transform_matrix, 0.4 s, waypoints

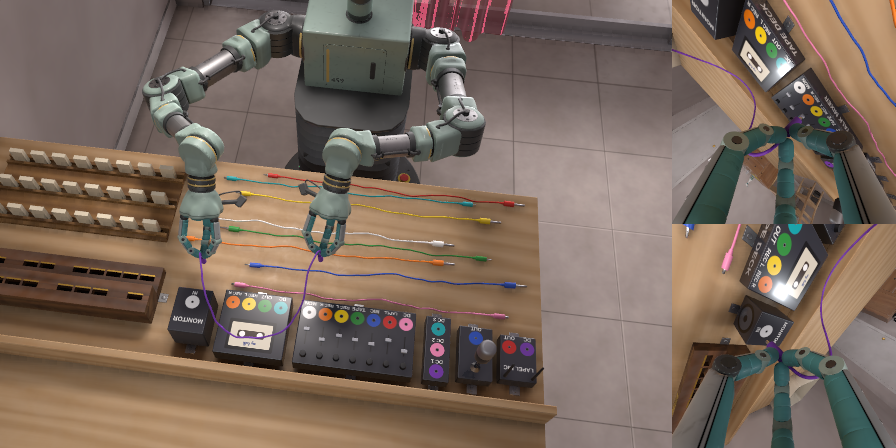R 699 -275 214, 65 3 -76, 76 0 65, 5, tips 0 -16 146, 8 2 144, -8 2 143. L 658 -12 215, 64 -12 -76, -75 13 -65, 5, tips 0 16 147, 7 -1 142, -8 -2 143. Base. Camera 1320 91 1511, -49 -5 -87, -13 99 1
right matrix: -0.023 0.756 0.655 0.699 1.000 0.004 0.030 -0.275 0.020 0.655 -0.755 0.214; gripper: 0.005; thumb: 0.000 -0.016 0.146; index: 0.008 0.002 0.144; middle: -0.008 0.002 0.143
left matrix: -0.178 -0.749 0.638 0.658 -0.984 0.129 -0.123 -0.012 0.010 -0.650 -0.760 0.215; gripper: 0.005; thumb: 0.000 0.016 0.147; index: 0.007 -0.001 0.142; middle: -0.008 -0.002 0.143
base: 0.000 0.000 0.000

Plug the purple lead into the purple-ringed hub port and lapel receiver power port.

right matrix: -0.023 0.756 0.654 0.699 0.999 0.003 0.032 -0.277 0.022 0.654 -0.756 0.214; gripper: 0.000; thumb: 0.000 -0.015 0.146; index: -0.002 0.000 0.138; middle: 0.001 0.001 0.139
left matrix: -0.178 -0.748 0.639 0.657 -0.984 0.130 -0.122 -0.014 0.008 -0.650 -0.759 0.215; gripper: 0.000; index: -0.002 0.000 0.137; middle: 0.002 -0.001 0.139
base: 0.002 0.015 0.007
